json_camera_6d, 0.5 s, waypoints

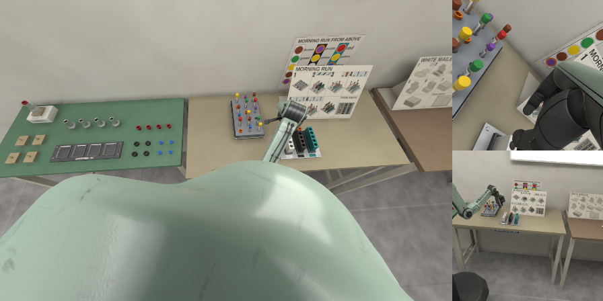R 292 -155 857, 26 41 88, 4 -91 41, 15, tips 20 32 149, 21 80 150, 7 52 89, -13 48 79. Base. Camera 853, 0 -43 -90
{"arm": {"position": [0.292, -0.155, 0.857], "rotation": [-0.965, 0.068, 0.255, 0.045, -0.911, 0.411], "gripper": 0.015, "thumb": [0.020, 0.032, 0.149], "index": [0.021, 0.080, 0.150], "middle": [0.007, 0.052, 0.089], "ring": [-0.013, 0.048, 0.079]}, "base": [0.000, 0.000, 0.000]}

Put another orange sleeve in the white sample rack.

{"arm": {"position": [0.174, -0.154, 0.861], "rotation": [-0.784, 0.566, 0.253, -0.462, -0.805, 0.371], "gripper": 0.015, "thumb": [0.020, 0.032, 0.149], "index": [0.021, 0.080, 0.150], "middle": [0.007, 0.052, 0.089], "ring": [-0.013, 0.049, 0.079]}, "base": [0.000, 0.000, 0.000]}
